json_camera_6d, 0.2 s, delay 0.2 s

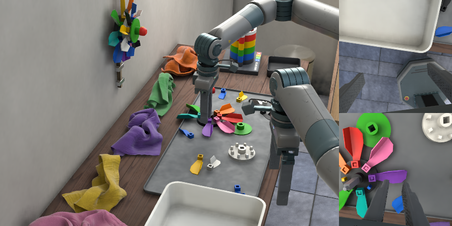R 121 13 1902, 0 86 51, -32 49 -81, 27. L 258 162 1342, 0 86 51, 3 -51 86, 128. Camera 1048, 0 -86 -51
{"right": {"position": [0.121, 0.013, 1.902], "rotation": [0.948, 0.165, -0.273, -0.319, 0.487, -0.813], "gripper": 0.027}, "left": {"position": [0.258, 0.162, 1.342], "rotation": [-1.000, -0.014, 0.024, 0.028, -0.505, 0.863], "gripper": 0.128}}

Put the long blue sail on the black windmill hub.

{"right": {"position": [0.156, 0.081, 1.783], "rotation": [0.640, 0.390, -0.662, -0.768, 0.323, -0.552], "gripper": 0.028}, "left": {"position": [0.258, 0.162, 1.342], "rotation": [-1.000, -0.015, 0.024, 0.028, -0.506, 0.862], "gripper": 0.128}}
